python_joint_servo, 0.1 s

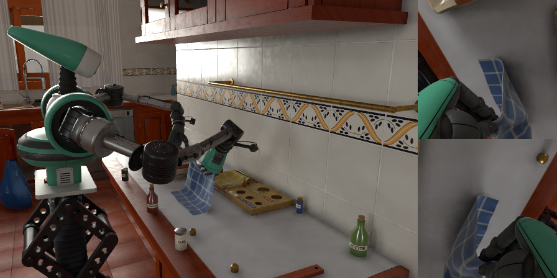R joints 64 55 -59 89 109 -90 147, 485 -173 172, 14 90 -40, -50 -28 -82, 0, tips 13 44 123, 21 50 126, 4 48 126, -13 47 122, -28 49 109. L joints 99 44 -105 91 130 -66 150, 485 50 180, 14 -91 -39, 49 -28 82, 0, tips 16 -47 123, 23 -54 127, 5 -44 124, -13 -47 122, -27 -49 109. Torso joints 334. Base. Camera -87 -1312 591, 43 87 -23, 90 -45 -1
right.servo_j([1.119, 0.960, -1.023, 1.554, 1.899, -1.569, 2.567])
right.gripper.move(0.000)
right.move_thumb(0.013, 0.044, 0.123)
right.move_index(0.021, 0.050, 0.126)
right.move_middle(0.004, 0.048, 0.126)
right.move_ring(-0.013, 0.047, 0.122)
right.move_little(-0.028, 0.049, 0.109)
left.servo_j([1.735, 0.772, -1.838, 1.592, 2.268, -1.145, 2.625])
left.gripper.move(0.000)
left.move_thumb(0.016, -0.047, 0.123)
left.move_index(0.023, -0.054, 0.127)
left.move_middle(0.005, -0.044, 0.124)
left.move_ring(-0.013, -0.047, 0.122)
left.move_little(-0.027, -0.049, 0.109)
torso.move(0.334)
base.move(0.000, 0.000, 0.000)

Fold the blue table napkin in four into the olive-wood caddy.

right.servo_j([1.144, 0.879, -1.048, 1.426, 1.882, -1.619, 2.558])
right.move_thumb(0.020, 0.079, 0.103)
right.move_index(0.019, 0.028, 0.114)
right.move_middle(0.005, 0.035, 0.119)
right.move_little(-0.028, 0.050, 0.109)
left.servo_j([1.699, 0.696, -1.836, 1.463, 2.296, -1.200, 2.607])
left.move_thumb(0.021, -0.080, 0.103)
left.move_index(0.018, -0.028, 0.114)
left.move_middle(0.005, -0.037, 0.119)
left.move_little(-0.027, -0.050, 0.109)
